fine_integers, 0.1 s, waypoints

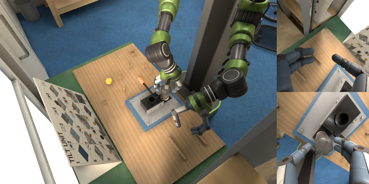R 422 181 115, 7 -6 -100, 71 -70 9, 56, tips 0 -37 146, 12 35 146, -12 36 146. L 518 413 203, 60 26 -76, 63 -74 24, 40, tips 0 29 130, 12 -28 130, -12 -28 131. Base. Camera 792 575 886, -27 -49 -83, -85 53 -4
42216,18127,11487,28290,11760,640,5575,0,-3727,14563,1151,3536,14606,-1152,3581,14627,51813,41347,20285,-27129,-11340,-10848,3993,0,2938,12980,1151,-2766,13030,-1151,-2764,13050,0,0,0

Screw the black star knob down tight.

42218,18070,11480,21716,21864,1072,5528,0,-3641,14549,1152,3573,14610,-1151,3618,14631,51763,41268,20365,-27154,-11279,-10845,3970,0,2945,12973,1151,-2777,13020,-1152,-2775,13041,-1,-21,-4
